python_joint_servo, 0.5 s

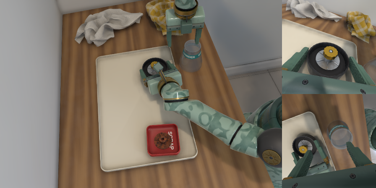R joints 81 34 -82 103 113 -112 8, 468 -134 137, 0 0 -100, -99 -11 0, 80. L joints 40 3 -45 61 -107 40 -76, 564 -98 35, 35 -86 -38, -93 -38 0, 94. Torso joints 321. Base. Camera 507 467 766, 12 -52 -84, -99 -7 -9
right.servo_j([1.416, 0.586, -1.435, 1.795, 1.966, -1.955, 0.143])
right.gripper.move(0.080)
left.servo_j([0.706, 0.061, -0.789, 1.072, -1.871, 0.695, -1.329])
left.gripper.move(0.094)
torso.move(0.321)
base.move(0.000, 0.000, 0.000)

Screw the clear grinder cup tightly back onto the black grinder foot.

right.servo_j([1.355, 0.660, -1.389, 1.950, 1.973, -2.013, -0.359])
left.servo_j([0.706, 0.061, -0.789, 1.073, -1.870, 0.696, -1.330])
left.gripper.move(0.083)
